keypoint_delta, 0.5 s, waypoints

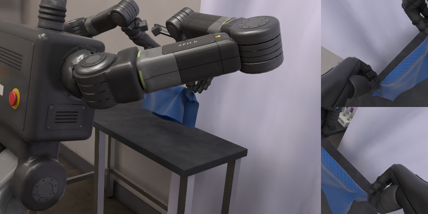R 116 264 1128, 0 100 0, 60 0 80, 0, tips 15 37 123, 21 50 125, 5 48 123, -12 47 122, -28 49 109. L -14 255 1261, -3 100 3, -88 -1 -48, 0, tips 17 -47 125, 21 -61 125, 3 -52 128, -13 -49 122, -27 -51 109. Base. Camera 445, 2 28 96, 100 -7 0

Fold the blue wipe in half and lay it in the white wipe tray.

R499500501500500500499500500t502511496i499490496m500500500l500500500 L500500502497500499497500499t500484494i499506498m501509496r500500500l499499500 B505618502
